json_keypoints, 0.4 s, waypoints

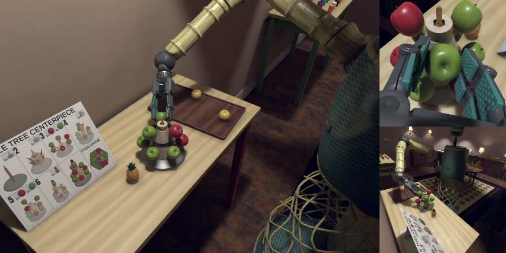R 775 -52 152, -15 80 -57, 98 4 -20, 44. Camera 515 808 866, 13 -75 -65, -98 -20 3
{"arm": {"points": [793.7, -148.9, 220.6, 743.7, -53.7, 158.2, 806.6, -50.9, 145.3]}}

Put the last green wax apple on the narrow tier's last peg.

{"arm": {"points": [793.9, -149.5, 220.3, 738.0, -54.6, 159.3, 812.8, -51.2, 143.8]}}
